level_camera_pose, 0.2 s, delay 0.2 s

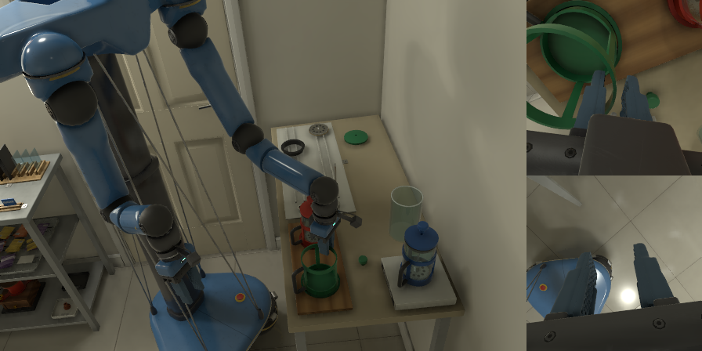R -293 920 687, 19 96 -22, -48 -10 -87, 39. L 63 1021 886, -1 100 -1, 55 1 83, 20. Base. Camera 1136, -8 63 77, 99 12 0
R427730422519596478452490413039 L516755471499600499555501583020 B500500500

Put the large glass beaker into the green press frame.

L516750471499600499555501583020
